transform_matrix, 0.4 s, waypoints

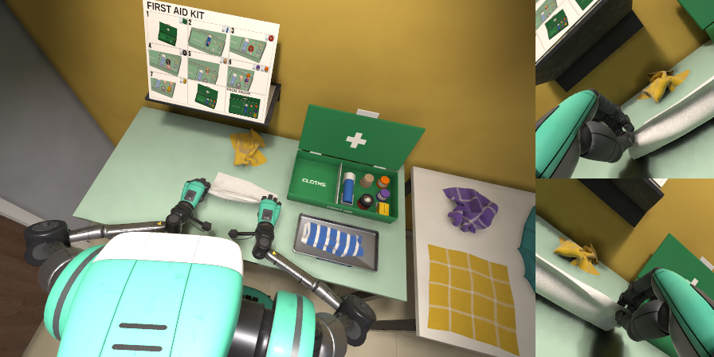R 466 -73 65, 56 4 -83, 83 5 56, 0, tips 17 44 122, 22 57 125, 4 54 125, -12 51 122, -28 53 110. L 468 172 65, 57 -3 -82, -82 4 -57, 0, tips 17 -44 122, 21 -57 126, 4 -52 124, -13 -50 121, -27 -51 109. Base. Camera 53 -128 1019, 48 7 -87, 24 -97 5
right matrix: -0.063 0.827 0.559 0.466 0.998 0.050 0.039 -0.073 0.004 0.560 -0.829 0.065; gripper: 0.000; thumb: 0.017 0.044 0.122; index: 0.022 0.057 0.125; middle: 0.004 0.054 0.125; ring: -0.012 0.051 0.122; little: -0.028 0.053 0.110
left matrix: -0.046 -0.821 0.569 0.468 -0.999 0.038 -0.026 0.172 -0.001 -0.570 -0.822 0.065; gripper: 0.000; thumb: 0.017 -0.044 0.122; index: 0.021 -0.057 0.126; middle: 0.004 -0.052 0.124; ring: -0.013 -0.050 0.121; little: -0.027 -0.051 0.109
base: 0.000 0.000 0.000

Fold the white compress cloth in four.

right matrix: -0.057 0.760 0.647 0.436 0.998 0.042 0.038 -0.073 0.002 0.649 -0.761 0.044; thumb: 0.018 0.061 0.114; index: 0.020 0.045 0.120; middle: 0.005 0.048 0.122
left matrix: -0.046 -0.752 0.658 0.440 -0.999 0.036 -0.028 0.172 -0.003 -0.658 -0.753 0.042; thumb: 0.018 -0.062 0.114; index: 0.020 -0.042 0.119; middle: 0.005 -0.048 0.122
